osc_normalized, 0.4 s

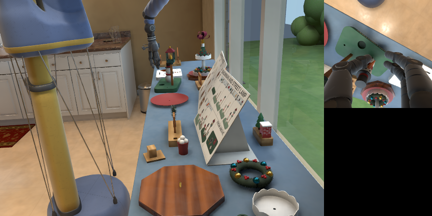R 663 113 155, 7 -6 -100, 12 99 -5, 34, tips 0 -29 177, 15 27 178, -15 27 178. Base. Camera -253 -1685 570, 43 83 -35, 87 -48 -8

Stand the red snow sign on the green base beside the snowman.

[-0.047, -0.137, 0.024, 0.004, -0.005, 0.028, 0.59, 0.000, 0.013, 0.000, 0.000, 0.000, 0.000, 0.000, -0.008, 0.000, 0.000, 0.000, 0.000]
